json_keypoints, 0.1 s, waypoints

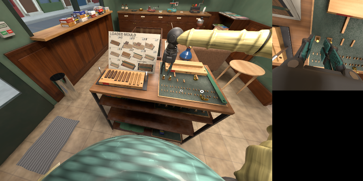R 713 -133 87, 0 0 -100, -21 -98 0, 32. Camera 128 10 492, 66 9 -74, 13 -99 0
{"arm": {"points": [712.7, -132.5, 206.8, 718.5, -107.3, 86.7, 707.7, -158.6, 86.9]}}

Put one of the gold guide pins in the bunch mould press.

{"arm": {"points": [712.6, -131.7, 201.5, 717.7, -112.8, 81.4, 709.4, -152.4, 81.6]}}
